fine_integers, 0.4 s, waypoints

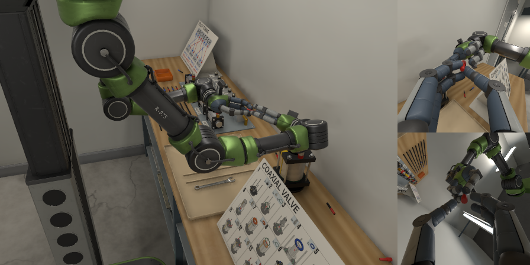R 561 -12 1205, -57 82 5, -65 -48 59, 24, tips 0 -21 146, 12 20 147, -12 20 146. L 533 12 1197, 64 -77 0, -77 -64 7, 0, tips 0 6 145, 12 -10 146, -12 -3 145. Base. Camera 79 -917 1780, 24 80 -55, 96 -28 1
56052,-1174,120546,-13994,14438,20884,2400,0,-2112,14558,1152,1987,14656,-1152,2009,14627,53286,1187,119705,17049,-7307,16544,0,0,644,14502,1152,-1020,14617,-1152,-349,14491,0,0,0

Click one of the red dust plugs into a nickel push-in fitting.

56066,-1162,120526,-13995,14437,20887,1128,0,-1343,14561,1151,1242,14661,-1151,1424,14629,53280,1194,119706,17049,-7307,16544,0,0,119,14286,1151,-43,14221,-1151,-158,14345,-7,2,-5
